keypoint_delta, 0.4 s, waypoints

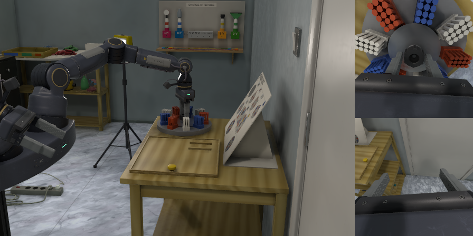R -293 343 892, 86 50 6, 7 0 -100, 110. L 33 529 1729, 0 100 -1, -35 1 94, 48. Base. Camera 591, 0 30 95, 100 0 0

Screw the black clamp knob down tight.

R500500500 L501501499495501509499501492 B500500500
